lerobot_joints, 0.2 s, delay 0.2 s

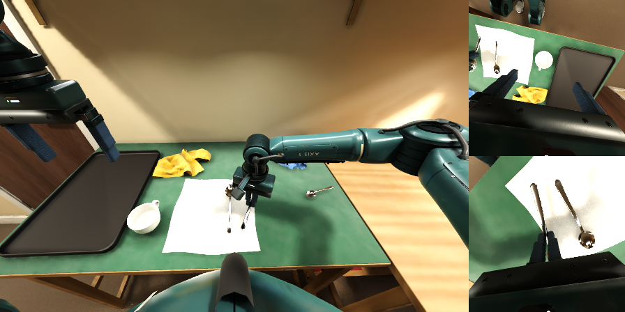R joints 89 24 -102 102 -93 78 -81, 415 -54 867, -1 0 -100, 35 94 0, 7. L joints -11 128 31 118 131 -86 41, 341 282 1126, 0 0 -100, 0 100 0, 110. Torso joints 373. Base. Head 0 40. Camera 114 0 1310, 77 0 -64, 0 -100 0
{"right_j1.pos": 89.0, "right_j2.pos": 24.2, "right_j3.pos": -102.1, "right_j4.pos": 102.4, "right_j5.pos": -92.8, "right_j6.pos": 78.0, "right_j7.pos": -81.0, "right_grip.pos": 6, "left_j1.pos": -10.6, "left_j2.pos": 128.2, "left_j3.pos": 31.2, "left_j4.pos": 117.8, "left_j5.pos": 130.7, "left_j6.pos": -86.1, "left_j7.pos": 40.7, "left_grip.pos": 100, "t1.pos": 372.7, "forward.pos": 0.0, "left.pos": 0.0, "turn_left.pos": 0.0, "pan.pos": 0.0, "tilt.pos": 40.0}

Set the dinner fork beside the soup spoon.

{"right_j1.pos": 88.4, "right_j2.pos": 16.9, "right_j3.pos": -101.1, "right_j4.pos": 94.9, "right_j5.pos": -92.1, "right_j6.pos": 78.2, "right_j7.pos": -92.6, "right_grip.pos": 0, "left_j1.pos": -10.6, "left_j2.pos": 128.2, "left_j3.pos": 31.3, "left_j4.pos": 117.8, "left_j5.pos": 130.7, "left_j6.pos": -86.1, "left_j7.pos": 40.7, "left_grip.pos": 100, "t1.pos": 372.7, "forward.pos": 0.0, "left.pos": 0.0, "turn_left.pos": 0.0, "pan.pos": 0.0, "tilt.pos": 40.0}
